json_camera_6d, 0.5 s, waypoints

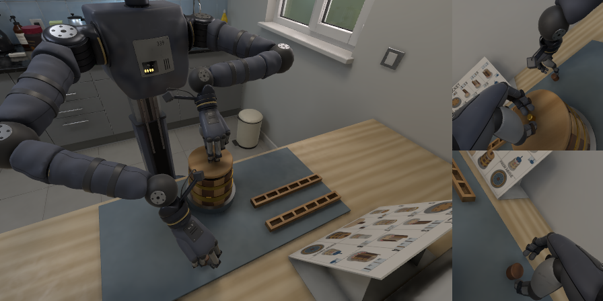R -61 271 564, -5 74 67, 79 44 -42, 46, tips 16 17 125, 23 77 126, 6 77 126, -10 40 67, -21 39 60. L -47 14 646, 0 80 60, -39 -56 73, 18, tips 15 -31 123, 24 -64 125, 6 -63 125, -10 -42 58, -22 -40 53. Base. Camera 1530, 5 -74 -67
{"right": {"position": [-0.061, 0.271, 0.564], "rotation": [0.606, -0.512, 0.608, 0.794, 0.436, -0.424], "gripper": 0.046, "thumb": [0.016, 0.017, 0.125], "index": [0.023, 0.077, 0.126], "middle": [0.006, 0.077, 0.126], "ring": [-0.010, 0.040, 0.067], "little": [-0.021, 0.039, 0.060]}, "left": {"position": [-0.047, 0.014, 0.646], "rotation": [-0.922, 0.230, -0.311, -0.387, -0.558, 0.734], "gripper": 0.018, "thumb": [0.015, -0.031, 0.123], "index": [0.024, -0.064, 0.125], "middle": [0.006, -0.063, 0.125], "ring": [-0.010, -0.042, 0.058], "little": [-0.022, -0.040, 0.053]}, "base": [0.000, 0.000, 0.000]}

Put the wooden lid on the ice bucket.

{"right": {"position": [-0.061, 0.271, 0.564], "rotation": [0.606, -0.512, 0.608, 0.794, 0.436, -0.425], "gripper": 0.046, "thumb": [0.015, 0.017, 0.125], "index": [0.023, 0.077, 0.126], "middle": [0.006, 0.077, 0.126], "ring": [-0.010, 0.040, 0.066], "little": [-0.021, 0.039, 0.060]}, "left": {"position": [-0.044, 0.000, 0.636], "rotation": [-0.922, 0.231, -0.310, -0.387, -0.559, 0.734], "gripper": 0.028, "thumb": [0.016, -0.022, 0.124], "index": [0.024, -0.064, 0.125], "middle": [0.006, -0.064, 0.125], "ring": [-0.010, -0.042, 0.064], "little": [-0.021, -0.040, 0.058]}, "base": [0.000, 0.000, 0.000]}
